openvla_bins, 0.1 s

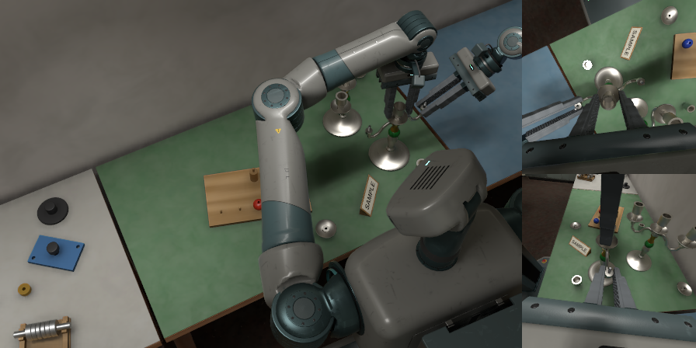R 416 -168 1574, -71 54 45, -27 -80 54, 17. L 339 -158 1525, 4 55 83, -98 19 -8, 42. Base. Camera 1388, -5 -55 -83

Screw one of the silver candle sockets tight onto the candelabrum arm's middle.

128 128 128 128 128 128 0 128 128 127 126 107 96 84 128 128 128
